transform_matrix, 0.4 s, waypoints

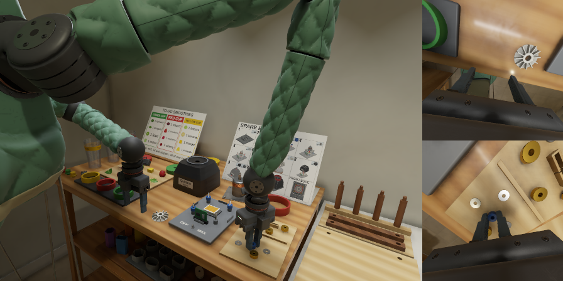R 318 -625 22, 0 0 -100, 71 -70 0, 19. L 356 -203 48, 0 -1 -100, -29 -96 1, 74. Base. Camera -314 -654 524, 93 25 -28, 27 -96 3
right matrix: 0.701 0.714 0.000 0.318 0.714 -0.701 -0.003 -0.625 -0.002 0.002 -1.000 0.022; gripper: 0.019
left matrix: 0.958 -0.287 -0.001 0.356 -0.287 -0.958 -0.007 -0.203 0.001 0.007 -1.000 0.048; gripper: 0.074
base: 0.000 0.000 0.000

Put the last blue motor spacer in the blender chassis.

right matrix: 0.701 0.713 0.000 0.319 0.713 -0.701 -0.003 -0.625 -0.002 0.002 -1.000 0.032; gripper: 0.013
left matrix: 0.958 -0.286 -0.002 0.356 -0.286 -0.958 -0.006 -0.204 0.000 0.007 -1.000 0.048
